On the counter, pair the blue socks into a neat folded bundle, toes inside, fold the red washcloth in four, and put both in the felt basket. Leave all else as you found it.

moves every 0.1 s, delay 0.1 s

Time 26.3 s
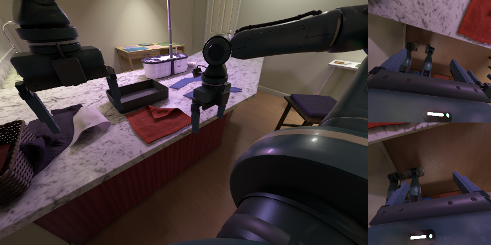C537 R520569342499600501575500566110e590502315 L451543312501600501575499566110e414501247 E459537

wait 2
R501500501500501501500
R503499503500502501500
R504499506500503502500e507509500
R505499508499505503500e510515501
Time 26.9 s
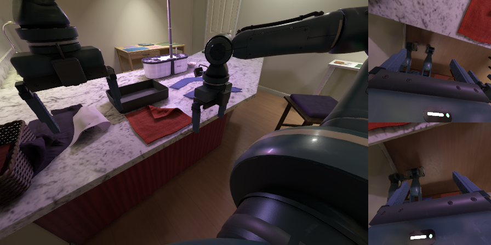C537 R521569343498600501576501564110e591503315 L451543312501600501575499566110e414501247 E459537

R507500509499506505500e512519500
R507500511499506505500e513521500
R507501511498507506500e512525501
R506503512497507506500e511529503
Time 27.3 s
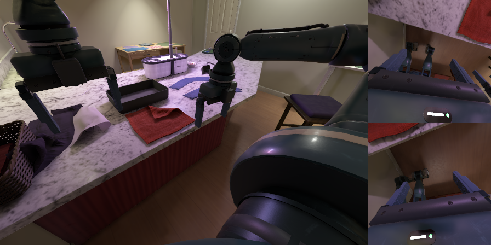C537 R523569347491600499581508558110e595511315 L451543312501600501575499566110e414501247 E459537

R504505512496506506500e510532505
R501507511496505506500e506534508
R497509510495505506500e503537510
R493509510495504506500e498538513
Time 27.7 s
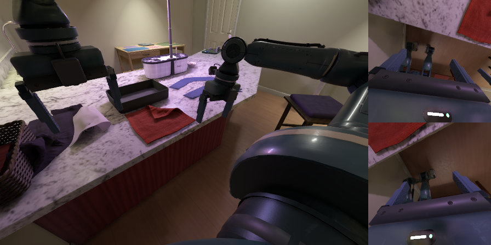C537 R525571352481598495585519549110e600524317 L451543312501600501575499566110e414501247 E459537

R488509509495502505500e492536517
R483509508495500504500
R478508507495498502500
R474506506496496501500e475528525
